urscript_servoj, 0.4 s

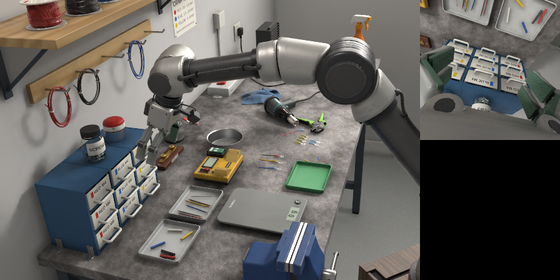R joints 39 31 69 -2 61 7, 769 -589 1139, 24 -24 -94, 70 71 0, 112. Camera 1026 499 1737, -31 -83 -47, -92 39 -8
servoj([0.6777, 0.5382, 1.2006, -0.0371, 1.0562, 0.1147])
rq_move(1)

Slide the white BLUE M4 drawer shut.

halt
